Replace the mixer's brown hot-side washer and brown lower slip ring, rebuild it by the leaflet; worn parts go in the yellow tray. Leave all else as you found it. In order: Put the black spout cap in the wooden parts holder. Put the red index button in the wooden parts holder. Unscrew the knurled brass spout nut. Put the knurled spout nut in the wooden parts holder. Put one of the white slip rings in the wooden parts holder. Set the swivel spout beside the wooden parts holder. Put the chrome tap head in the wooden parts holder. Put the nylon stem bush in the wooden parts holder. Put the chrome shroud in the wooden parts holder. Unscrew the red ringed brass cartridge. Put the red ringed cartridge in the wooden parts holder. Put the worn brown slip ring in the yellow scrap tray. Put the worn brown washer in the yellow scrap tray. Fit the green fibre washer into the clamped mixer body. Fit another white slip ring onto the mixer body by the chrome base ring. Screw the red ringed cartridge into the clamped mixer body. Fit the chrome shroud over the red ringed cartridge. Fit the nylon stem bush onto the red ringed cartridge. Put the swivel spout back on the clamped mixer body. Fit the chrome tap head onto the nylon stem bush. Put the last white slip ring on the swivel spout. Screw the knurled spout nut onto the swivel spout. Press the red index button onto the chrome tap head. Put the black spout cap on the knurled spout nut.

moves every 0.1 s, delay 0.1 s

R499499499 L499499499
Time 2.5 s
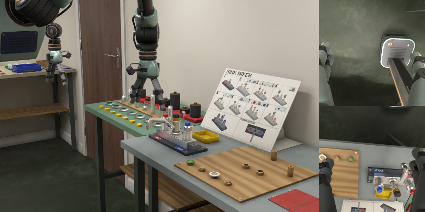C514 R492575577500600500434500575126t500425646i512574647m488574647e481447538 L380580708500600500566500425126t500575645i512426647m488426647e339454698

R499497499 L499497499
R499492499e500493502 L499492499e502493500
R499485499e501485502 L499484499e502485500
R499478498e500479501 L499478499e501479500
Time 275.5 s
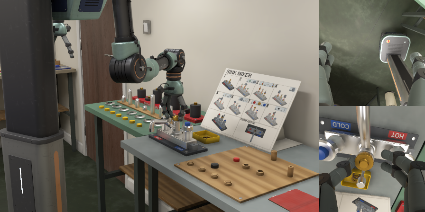C514 R513602632500600499429501570038t500468646i512523646m488523647e474543561 L383549717500600500587500451126t500575645i512426647m488426647e347423694

R513499481t500506499
R522501489t500501500
R525501502t500499500
R525500514t500498500
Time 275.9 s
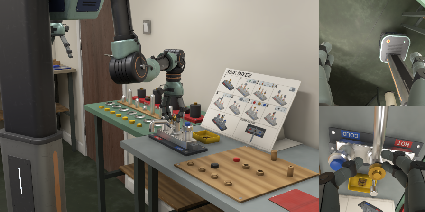C514 R517602626500600500429500570034t500476645i512523646m488532648e482542557 L382549717500600500587500451126t500575645i512426647m488426647e347423694

R517500522m500487498
R506500525m500485497
R492501518i500491499m500493499
R480500506i500495499m500499500
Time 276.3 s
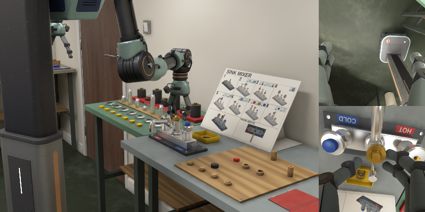C514 R522602636500600500429500570032t500475645i512526647m488522646e482543567 L383549717500600500587500451126t500575645i512426647m488426647e348423694

R474499493i500499500m500502501
R474499484
R485499481t500510499
R502498485t500512499
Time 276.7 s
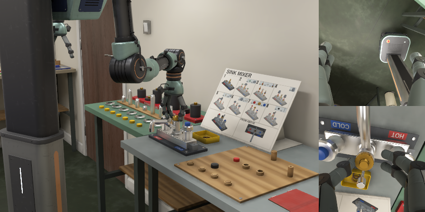C514 R514602632500600499429501570039t500468646i512524647m488523647e475543562 L383549717500600500587500451126t500575645i512426647m488426647e347423694

R514499497
R516501507t500501500
R511501507
Rt500498500
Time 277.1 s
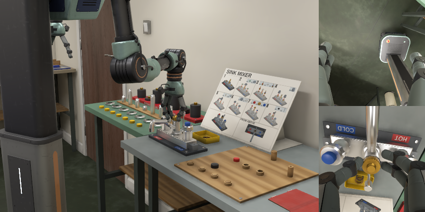C514 R518602632500600500429500570031t500476646i512524647m488523647e480543563 L383549717500600500587500451126t500575645i512426647m488426647e348423694

hold
R498498498
hold
hold
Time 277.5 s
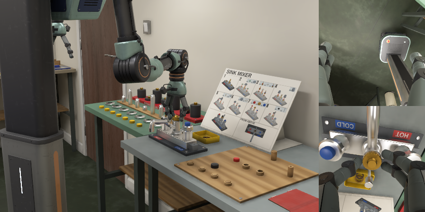C514 R518602632500600500429500570032t500474646i512524647m488523647e480543562 L383549717500600500587500451126t500575645i512426647m488426647e347423694

R495500494
R491500488
R497499483
R508498484
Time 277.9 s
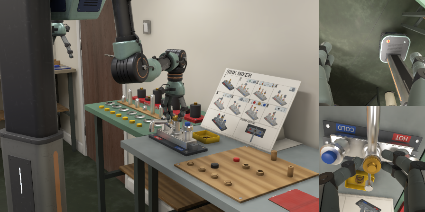C514 R516602630500600500429500570032t500474646i512524647m488524647e479543558 L383549717500600500587500451126t500575645i512426647m488426647e347423694

R518499495
R522500509m500492498
R516501521m500486497
R507500525m500484497
